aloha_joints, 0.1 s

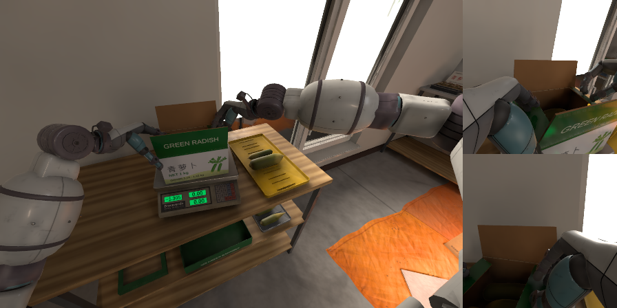R joints 101 68 -91 112 60 -34 80, 743 -235 275, 19 59 -79, 98 -17 10, 19, tips 21 38 153, 30 76 155, 6 78 154. L joints 55 24 -26 108 58 -73 37, 710 -16 263, -12 -64 -76, -95 30 -11, 119, tips 21 13 152, 30 -127 154, 6 -131 154. Torso joints 525. Base. Head -24 39. Camera 159 -35 651, 71 -32 -63, -41 -91 0
[0.956, 0.411, -0.452, 1.884, 1.019, -1.272, 0.654, 1.00, 0.021, 0.013, 0.152, 0.030, -0.127, 0.154, 0.006, -0.131, 0.154, 1.767, 1.195, -1.582, 1.963, 1.048, -0.601, 1.396, 0.16, 0.021, 0.038, 0.153, 0.030, 0.076, 0.155, 0.006, 0.078, 0.154, 0.525, 0.000, 0.000, 0.000, -0.421, 0.687]

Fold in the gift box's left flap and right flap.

[0.968, 0.406, -0.522, 1.901, 0.907, -1.292, 0.663, 1.00, 0.021, 0.013, 0.152, 0.030, -0.130, 0.154, 0.006, -0.130, 0.155, 1.736, 1.148, -1.578, 1.969, 0.932, -0.659, 1.470, 0.01, 0.022, 0.051, 0.150, 0.030, 0.066, 0.152, 0.006, 0.074, 0.153, 0.525, 0.000, 0.000, 0.000, -0.418, 0.684]
